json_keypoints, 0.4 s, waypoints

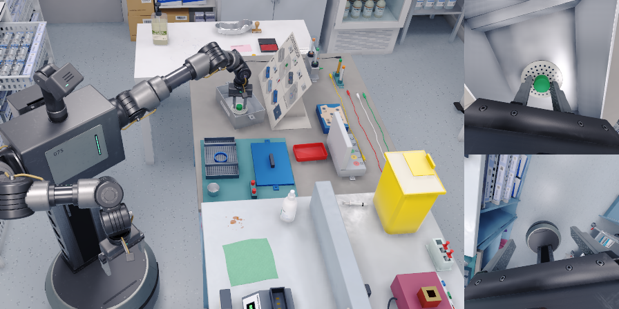R 555 -100 253, 0 0 -100, 0 -100 0, 110. L 68 850 28, 0 0 -100, -71 -71 0, 37. Base. Camera 1319 -423 1532, -49 49 -72, 68 74 4
{"right": {"points": [555.2, -99.7, 372.9, 555.2, -34.8, 252.9, 555.1, -164.8, 253.0]}, "left": {"points": [68.2, 849.9, 148.0, 47.8, 830.0, 28.0, 87.8, 870.1, 28.0]}, "base": [0.0, 0.0, 0.000]}

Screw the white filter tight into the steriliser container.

{"right": {"points": [555.4, -99.7, 372.8, 555.4, -34.8, 252.8, 555.3, -164.8, 252.9]}, "left": {"points": [68.5, 850.5, 147.3, 51.1, 823.7, 27.4, 85.0, 877.2, 27.3]}}
